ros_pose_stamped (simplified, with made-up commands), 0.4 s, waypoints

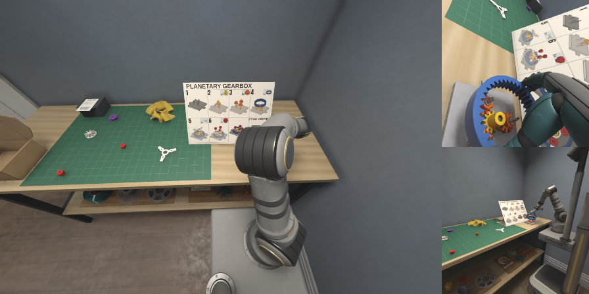R 414 -31 72, 0 0 -100, 58 81 0, 81, tips 12 -20 98, 18 99 98, 4 98 101. Base. Camera 14 156 616, 61 -2 -79, -4 -100 0
pose: {position: {x: 0.4145, y: -0.0307, z: 0.0721}, orientation: {x: 0.307, y: 0.952, z: 0.000, w: 0.002}}
gripper: {position: 0.0806}
thumb: {thumb_x: 0.0121, thumb_y: -0.0203, thumb_z: 0.0976}
index: {index_x: 0.0181, index_y: 0.0993, index_z: 0.0984}
middle: {middle_x: 0.0039, middle_y: 0.0979, middle_z: 0.1009}
base: {forward: 0.0000, left: 0.0000, turn_left: 0.000}

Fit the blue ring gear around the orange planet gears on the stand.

pose: {position: {x: 0.4129, y: -0.0319, z: 0.0666}, orientation: {x: 0.311, y: 0.950, z: 0.010, w: -0.009}}
thumb: {thumb_x: 0.0105, thumb_y: -0.0145, thumb_z: 0.0997}
index: {index_x: 0.0175, index_y: 0.0903, index_z: 0.1022}
middle: {middle_x: 0.0044, middle_y: 0.0889, middle_z: 0.1029}
base: {forward: 0.0000, left: 0.0001, turn_left: 0.000}
